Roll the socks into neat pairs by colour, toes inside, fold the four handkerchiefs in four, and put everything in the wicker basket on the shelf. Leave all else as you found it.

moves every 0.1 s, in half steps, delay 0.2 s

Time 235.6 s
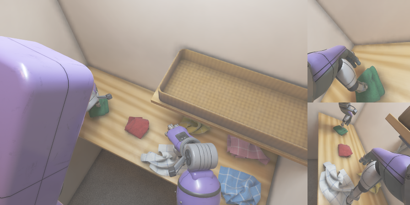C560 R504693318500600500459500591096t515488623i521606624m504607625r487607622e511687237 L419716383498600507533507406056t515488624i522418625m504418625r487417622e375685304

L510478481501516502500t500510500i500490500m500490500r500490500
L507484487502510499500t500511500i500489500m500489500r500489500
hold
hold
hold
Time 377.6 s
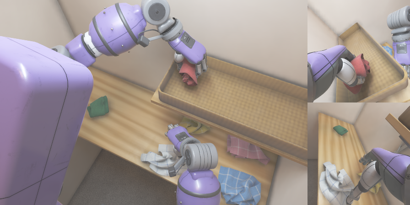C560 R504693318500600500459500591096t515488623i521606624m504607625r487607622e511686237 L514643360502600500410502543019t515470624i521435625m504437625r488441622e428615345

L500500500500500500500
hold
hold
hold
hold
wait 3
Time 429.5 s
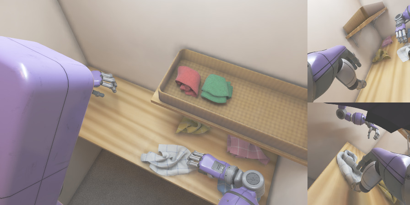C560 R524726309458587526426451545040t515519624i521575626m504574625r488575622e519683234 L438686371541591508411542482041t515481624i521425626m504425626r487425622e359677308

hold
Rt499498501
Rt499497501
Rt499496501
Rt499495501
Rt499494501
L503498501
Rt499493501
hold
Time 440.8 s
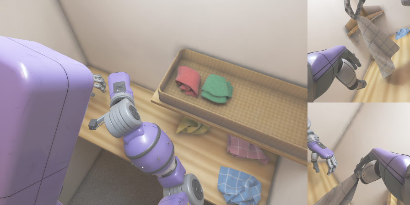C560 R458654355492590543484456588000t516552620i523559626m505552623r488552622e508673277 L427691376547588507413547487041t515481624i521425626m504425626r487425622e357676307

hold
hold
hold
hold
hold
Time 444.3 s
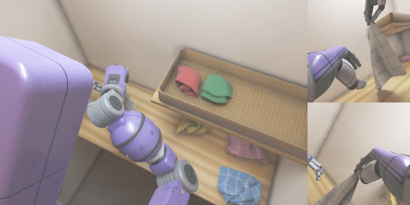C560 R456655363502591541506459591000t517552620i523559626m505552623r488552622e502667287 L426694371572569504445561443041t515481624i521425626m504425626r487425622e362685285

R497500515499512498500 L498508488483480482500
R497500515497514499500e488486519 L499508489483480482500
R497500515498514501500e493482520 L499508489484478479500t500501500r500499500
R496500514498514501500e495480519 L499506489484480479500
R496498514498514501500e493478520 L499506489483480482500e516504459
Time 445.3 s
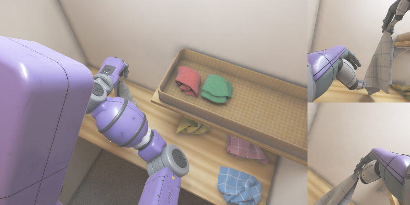C560 R455654370511593536528462588000t517552620i523559626m505552623r488552622e496659296 L426696366588544517492550414042t515482624i521425626m504425626r487424622e368688264

R496498514498512501500e489478518 L500508488482480480500e491490468
R496500514498514501500e488478516 L499508487482480480500e492490470
R497500515498514501500e488476516 L499508487482480480500m500499500e491490473
R495500516497514499500e487476517 L500506488484478479500e492490474
R495500516497514499500e487476517 L500506488484478479500e495492475
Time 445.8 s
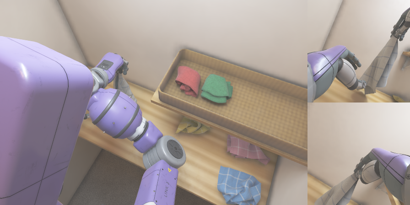C560 R455655373514593533538464585000t517552620i523559626m505552623r488552622e494655299 L426697363591532527514537408042t515482624i521425626m504425626r487424622e366686258

R496500514498514501500e486476515 L500508488483480482500e504494475
R496498514500512500500e486478512 L499508487483480482500e512494473
R498498508500508500500e492486507 L500506488484480479500e515496473
L502508487484480479500e513496474
R500500500 L502506487482480480500e511496478
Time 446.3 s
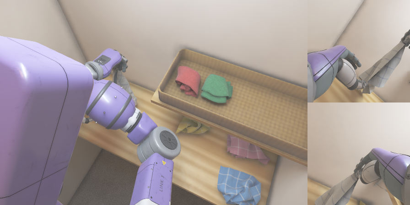C560 R454654377518594530548465581000t517552620i523559626m505552623r488552622e490648303 L426699361589522540536519409043t515482624i521425626m504424626r487424622e366684251

L502506487483480482500e507496480
L501504493490488490500
hold
hold
L500500500500500500500
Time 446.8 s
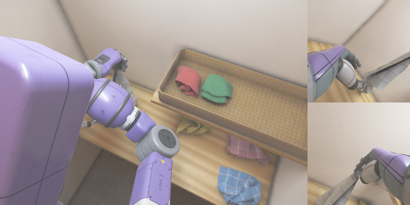C560 R454655377518594529549466580000t517552620i523559626m505552623r488552622e490648304 L426700358585514551552500415043t515482624i521425626m504424626r487424622e368683246

hold
hold
hold
hold
hold
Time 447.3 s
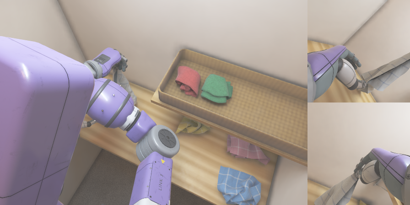C560 R454654377518594529549466580000t517552620i523559626m505552623r488552622e490648304 L426700358584514552552500415043t515482624i521425626m504424626r487424622e368683246

Le500498500
Le490498506
Le474494515
Le458492524
Le450488533
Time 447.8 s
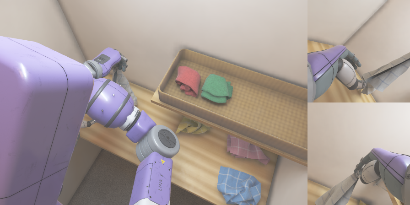C560 R454654377518594530549465580000t517552620i523559626m505552623r488552622e490648303 L426700358584514552552500415043t515482624i521425626m504424626r487424622e367683247

L506506499502498499500t500499500i500501500m500501500r501501500e469496527
L519510501502494496500
L530516499502490496500t500497500i500503500r500502500e533516502
L534516499502488496500t501492499i500505499m500503499e528516509
L534518499502488496500t500499500i500502500m500501500r500503500e525514516
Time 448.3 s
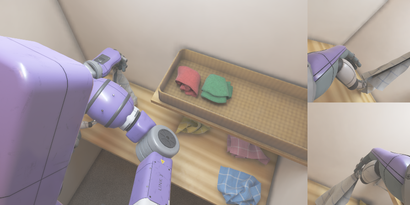C560 R454655377518594529549466580000t517552620i523559626m505552623r488552622e490648303 L427701358584513553554500416042t515482624i521425626m504424626r488424622e361682252

L532518500502488496500t501492499i500505499m500504499e525516516
L531512506502490496500t500501500i501500500m500502500r500503500e522514519
L525510511501492497500t500496500i500503500e518514524
L522502518t500491498i500505499m500503499r500502500e515512526
L521504520502496499500t499500500i499500500m500501500e515510526
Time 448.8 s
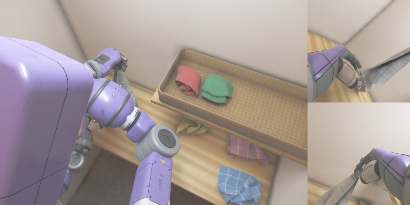C560 R454655377518594529549466580000t517552620i523559626m505552623r488552622e490648303 L436705359578508563563500422031t516475624i521430625m504428625r488428622e368687257

L518502520502496499500t500495499i500503499m500503499r500502500e515510526
L515500519t500505502i500498501m500501501
L513502518t500503501i500498501m500499501r500502500
L513500518t500497500i500502500m500501500r500505500e507506521
L511500515t500501500i500501500m500502500r500501500e502502520
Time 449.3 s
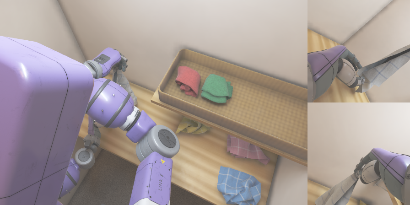C560 R454655377518594529549466580000t517552620i523559626m505552623r488552622e490648303 L440706364576507565565500424024t515471623i521433625m504431625r487430622e371689262

Li500501500
hold
Li500499500
Lt500498500i500501500r500502500
Lt501490498i500505499m500502499
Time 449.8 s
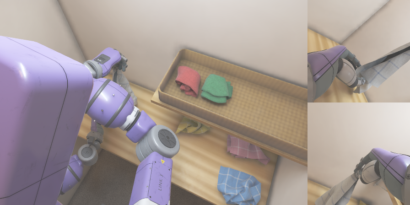C560 R454655377518594529549466580000t517552620i523559626m505552623r488552622e490648303 L443705367576507565565500424026t515474624i521433625m504432625r487432622e373689265

Lt500497500i500502500m500501500
Lt501489497i500506498m500504499r500505500
Lt499502501i500501501m500503501r500502500
Lt500493498i500504499m500502499r500504500
Lt499505502i500498501m500501501r500499500
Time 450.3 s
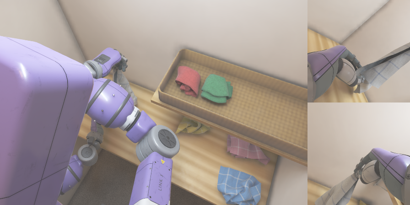C560 R454654377518594529549466580000t517552620i523559626m505552623r488552622e490648303 L443705367576507565565500424015t516466623i521437624m504435625r487436622e373689265

Li500499500
Lt500504501m500499500r500501500
Lt501493498i500505499m500502499
Lt500498500i500501500m500503500
Lt500495499i500502500m500502500r500504500
Lt501488496i500506498m500504499
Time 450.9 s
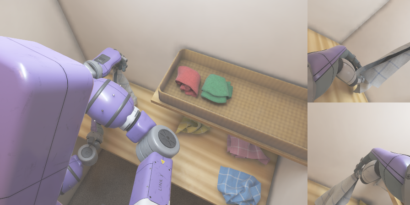C560 R454654377518594529549466580000t517552620i523559626m505552623r488552622e490648303 L443705367576507565565500424013t515466623i521439625m504437625r487438622e373689265

Lt502480492i500511496m500506497r500504500
Lt502481492i500511496
Lt499508503i500496502m500498501r500500499
Lt501497499i499503499m500499501r500501500
Lt502486494i499511496m500503499r500502500
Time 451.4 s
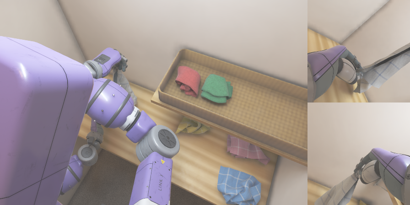C560 R454654377518594529549466580000t517552620i523559626m505552623r488552622e490648303 L443705367576507565565500424000t516455620i521443624m504444623r487443622e373689265

Lt504470483i499519491m500510496
Lt504471483i499519491
Lt505470481i498521490m501508497r500502500
Lt505472482i497521490
Lt505472482i496522490m501507497r500502500
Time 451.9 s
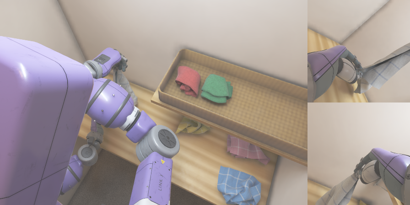C560 R454654377518594529549466580000t517552620i523559626m505552623r488552622e490648303 L443705367576507565565500424000t515452620i522443624m504447622r487444622e373689265

Lm500507497r500502500
Lm500511495
Lt507475484i498525488r500502500
hold
Lm501511495
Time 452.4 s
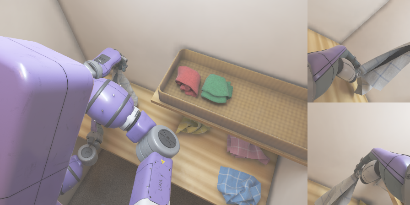C560 R454654377518594529549466580000t517552620i523559626m505552623r488552622e490648303 L443705367576507565565500424000t513448618i520442625m504445624r487447622e373689265

Lt506475484
Li497526487m501512494r500501500
L496500500500502500500
L482496501498506501500t506475483
L471492502496512505500
